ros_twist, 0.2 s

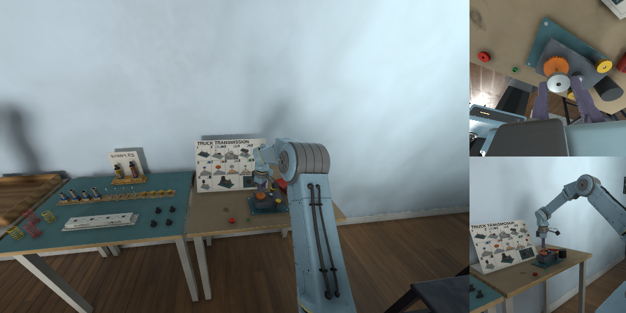R 649 -20 927, 0 0 -100, 65 -76 0, 33. Camera 30 174 1489, 86 -10 -51, -11 -99 0

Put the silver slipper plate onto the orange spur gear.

twist: {linear: {x: 0.001, y: 0.000, z: -0.032}, angular: {x: 0.00, y: 0.00, z: 0.00}}
gripper: {position: 0.001}
